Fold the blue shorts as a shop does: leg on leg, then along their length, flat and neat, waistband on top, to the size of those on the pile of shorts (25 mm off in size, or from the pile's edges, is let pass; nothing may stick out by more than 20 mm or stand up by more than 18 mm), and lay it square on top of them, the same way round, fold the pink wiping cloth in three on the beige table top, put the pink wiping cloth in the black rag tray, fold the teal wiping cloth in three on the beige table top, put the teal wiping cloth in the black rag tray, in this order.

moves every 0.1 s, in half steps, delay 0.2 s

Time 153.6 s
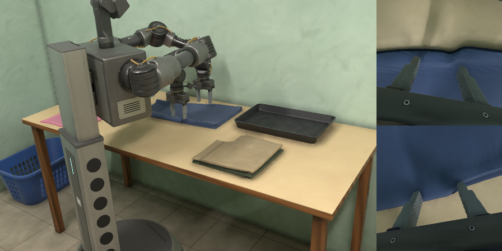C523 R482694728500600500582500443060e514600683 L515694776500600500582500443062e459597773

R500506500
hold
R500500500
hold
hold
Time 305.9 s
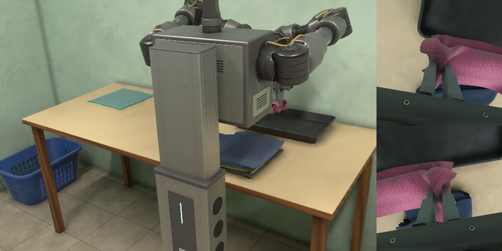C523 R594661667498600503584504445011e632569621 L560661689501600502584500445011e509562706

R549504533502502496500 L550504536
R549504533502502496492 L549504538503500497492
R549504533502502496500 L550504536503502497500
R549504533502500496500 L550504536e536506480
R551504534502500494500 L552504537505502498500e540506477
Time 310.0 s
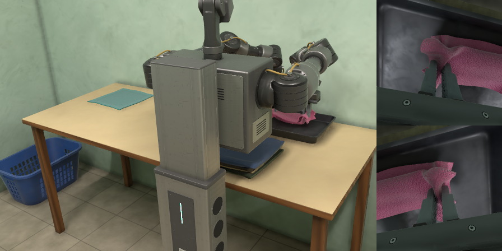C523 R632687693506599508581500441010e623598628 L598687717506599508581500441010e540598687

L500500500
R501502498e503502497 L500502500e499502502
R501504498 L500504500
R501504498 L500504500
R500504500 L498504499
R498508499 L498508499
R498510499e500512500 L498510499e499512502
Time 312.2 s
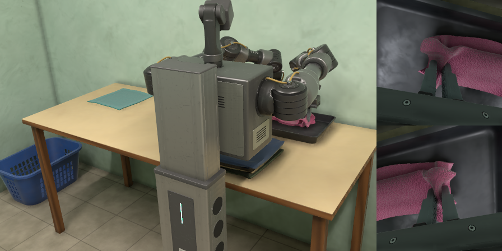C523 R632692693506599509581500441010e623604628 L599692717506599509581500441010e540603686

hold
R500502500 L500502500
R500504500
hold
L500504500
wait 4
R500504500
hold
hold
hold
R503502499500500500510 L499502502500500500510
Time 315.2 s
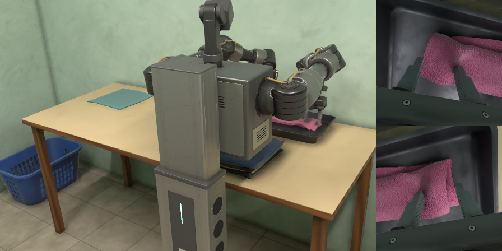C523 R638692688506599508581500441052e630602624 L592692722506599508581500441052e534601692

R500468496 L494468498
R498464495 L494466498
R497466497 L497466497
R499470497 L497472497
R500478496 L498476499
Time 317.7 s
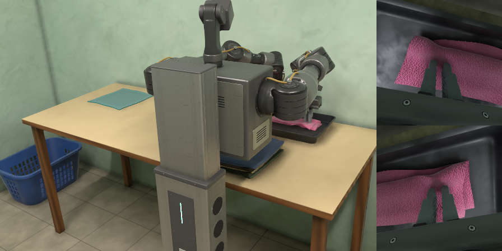C523 R634694694506599508581500441010e621606629 L600694720506599508581500441010e542607684

hold
R499502502 L500502500
R499506502 L500506500
R500510500 L500510500
R502510501 L502512501
R502510501 L502512501
R502510501 L502510501
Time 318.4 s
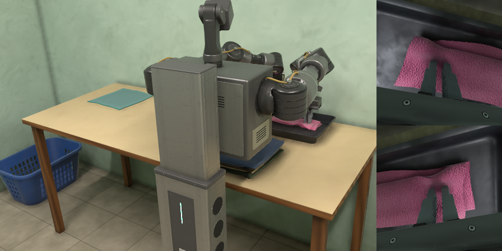C523 R634695694506599508581500441010e620608630 L600695720506599508581500441010e543609683

L502510501
R501510503
L502512501
R502510501
R502510501 L502512501
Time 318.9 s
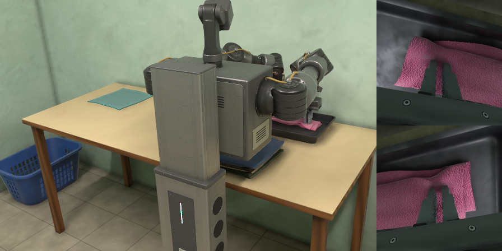C523 R634696694506599509581500441010e620608630 L600696720506599509581500442010e543609683

R502512501 L502512501499500502497
L502514501499500502495
hold
R501512503 L502512501498500499510
L502512501498500499508
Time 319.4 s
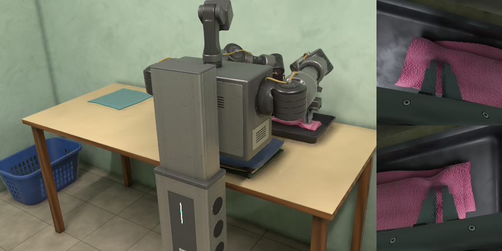C523 R634696694506599509581500441010e620608630 L600696720506599509581501442002e544610682

L502514501
R502514501
hold
hold
hold
hold
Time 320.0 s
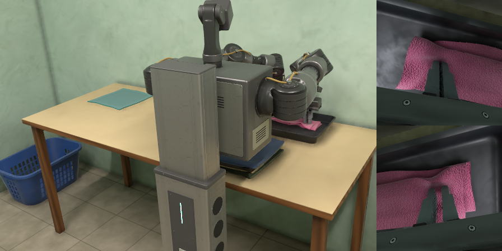C523 R634696694506599509581500441010e620609630 L601696720506599509581500441008e544610682

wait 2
R502500501 L500500500
R500486500500502500504 L500488500
R500472500 L498474499
R499462497500500500503 L496462498500500500504
R494454493499498502500 L493452497
R492452493499496502500 L489452495500496500506
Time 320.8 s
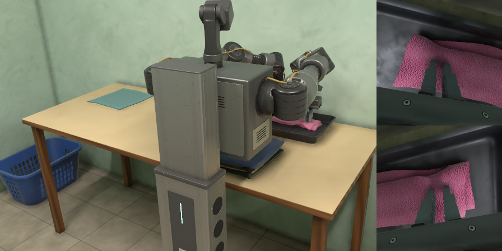C523 R634692695506599509581500441014e621604629 L601693720506599508581500442010e542605684

R489452491497488501503 L481452499498488499500
R483452489496478498508 L472452499496478500504
R474454485496470498500 L460452503496470500500
R469454485496464498503 L453452504496464500503
R469458485496460500500 L450456505496462500500
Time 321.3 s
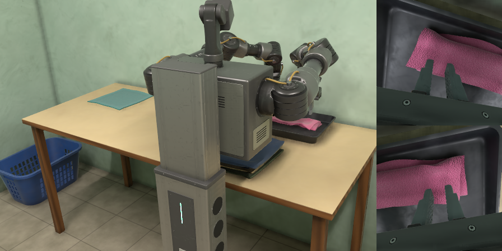C523 R631680692505600508587499450021e623594626 L596681719506600507587499450021e536595689

R470462488496460500503 L453464504496460500503
R474470489496462500500 L456470506496462498500
R478474491496464500500 L463476506496464498500e462476523
R478478491496464500500 L465478505496464500500e468472515
R477478493496464498505 L465478505496464500505e474472511
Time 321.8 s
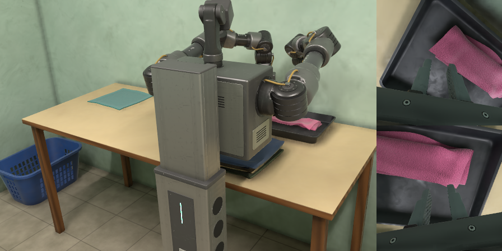C523 R623670689504600505599497484027e623585624 L583671721504600506599497484027e524588697

R477480493498464499500 L465480505496464500500e471480512
R478480495497464501500 L467480506497464501500e472480510
R476482495497464501500 L467482506497464501500e473476508
R476482495497464501504 L469482507497464501504e474476506
R478484495497464501500 L469482507496464500500e473482508
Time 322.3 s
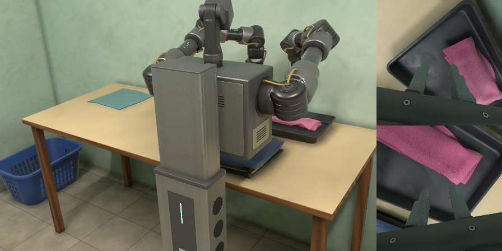C523 R618666687502600504599497513032e620579624 L576666722503600504599497513032e517582700

R477484497497462501500 L470484505497462501500e475490509
R479486498497462501500 L471486508497460501500e474484506
R477488497497460501503 L471490508497460501504e476484505
R479490498497460501500 L471490508497460501500
R478492500497460501500 L473492508497462501500
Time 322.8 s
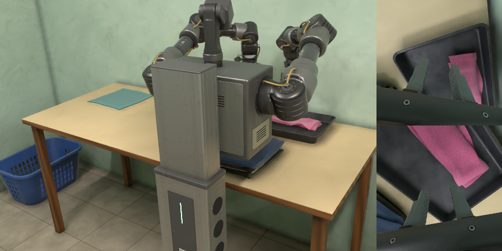C523 R613662687501600502589498545039e617574624 L568662724501600502589498545040e510578702

R481494503497464501500 L475494509497464501500e484496507
R484496502497468501500 L479498509497468501500e487490501
R487498501498474499500 L485498505499474502500e489490500
R490498498500480500503 L488498502499480502500
L493498501
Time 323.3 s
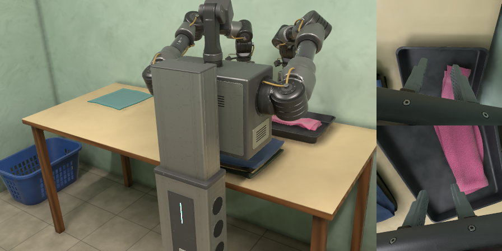C523 R608660687500600500571500571039e612572625 L562660726500600500571500571040e506576703

R500500500499496502500 L497500501500496500500
hold
R500502500500500500500
hold
hold
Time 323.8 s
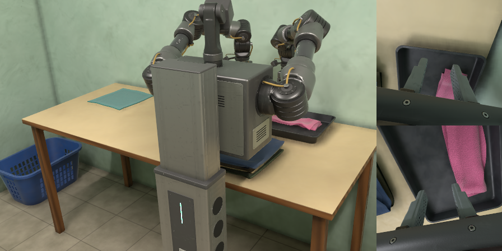C523 R607660687500600500566500575042e612572625 L561660726500600500566500576040e505576704

R500498500
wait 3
B500500498
B499500494
B497500487
B496500479
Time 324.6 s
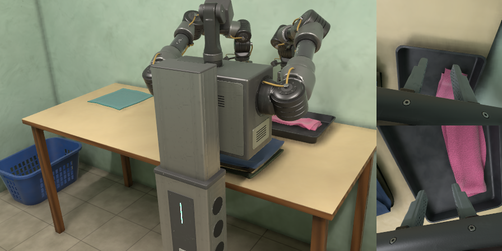C523 R607660686500600500566500575042e612572624 L561660726500600500566500575040e506576703

B495500472
R502500496 L503500497 B493500465
B492500459
R501500498 B491500452
L501498498 B490501447
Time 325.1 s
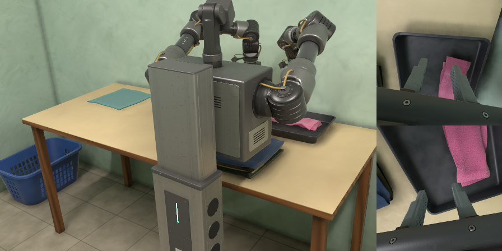C523 R616660675500600500573500569042e616572610 L574660719500600500573500569040e519576701

R501500498 B488501441
B488501437
B487501432
R501498498 L501498498 B486501428
B485501423
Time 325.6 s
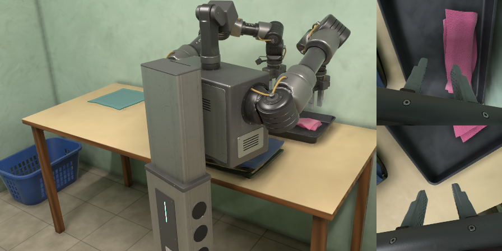C523 R632660647500600500585500552042e618571583 L600660698500600500585500552040e543576692

B485501419
B484501417
B483501415
B483501414
B484502413
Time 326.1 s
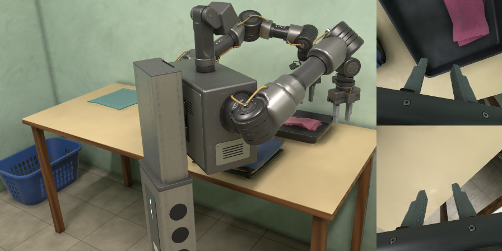C523 R644660603500600500597500525042e612571545 L628660662500600500597500526040e572576672

B484502413
B483502412
B483502414
L498498499 B483502416
B484502417
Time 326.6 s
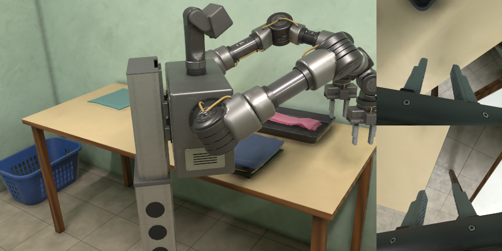C523 R642660554500600500600500494042e593571509 L645660615500600500600500494040e595576642

B485501420
B486501424
B485501426
B486501430
L497498501 B488501436
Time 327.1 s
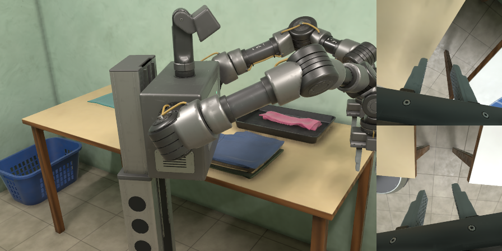C523 R626660511500600500594500465042e566571483 L647660568500600500594500465040e606576609

B489501439
L501502503 B490501446
B491501451
R499500502 B492501458
R501500503 B493501464
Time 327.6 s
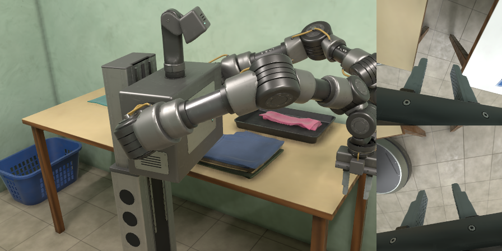C523 R604660481500600500582500443042e543571469 L638660532500600500583500444040e609576584

R501500503 B494501471
L501500503 B496501478
B497501485
R501500503 L503500503 B499501491
L501500503 B498501496
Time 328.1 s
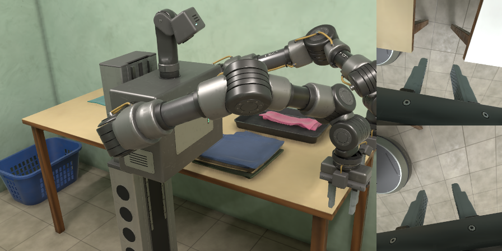C523 R593660471500600500577500436042e531572465 L632660518500600500577500436040e608576573

B495501500
B489501500
B483501501
R497496501 B477500503
B471500505
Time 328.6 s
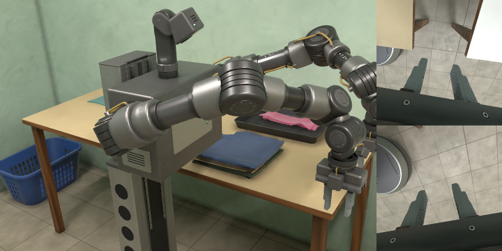C523 R590661471500600500576500435042e526572466 L629661518500600500576500435040e605576574

B465500505
B460500504
B456500505
B451500504
B446500504
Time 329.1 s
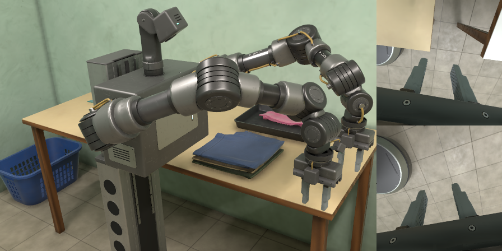C523 R573660483500600500576500434042e511572478 L612660529500600500576500435040e590576585

B441499504
B438499504
B435499502
B432499500
B429499500
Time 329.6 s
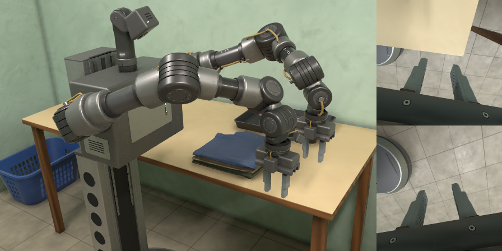C523 R551660499500600500576500435042e486572496 L590660546500600500576500435040e564576603

B426499500
B425499499
B423499499
B424500498
B424500498
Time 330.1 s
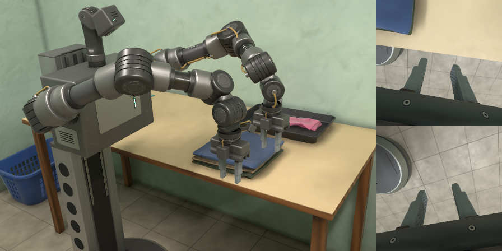C523 R520660522500600500576500435042e455572518 L559660568500600500576500435040e533576626

B423500498
B423500499
B425500499
B427500499
B429500499
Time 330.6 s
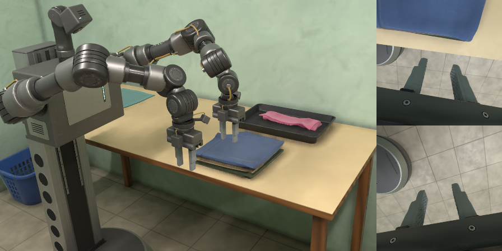C523 R487660544500600500576500435042e422572541 L526660591500600500576500435040e500576649

B433500499
B434500500
B438500500
B442500499
B446500499
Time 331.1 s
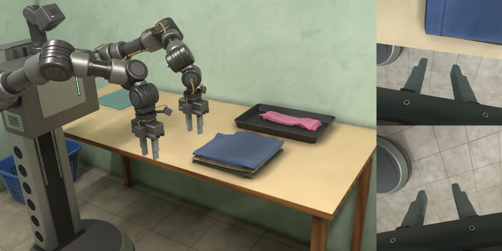C523 R458660565500600500576500434042e393572562 L497660611500600500576500435040e472576669

B450500499
B455500500
B460500500
B466500500
B472500500
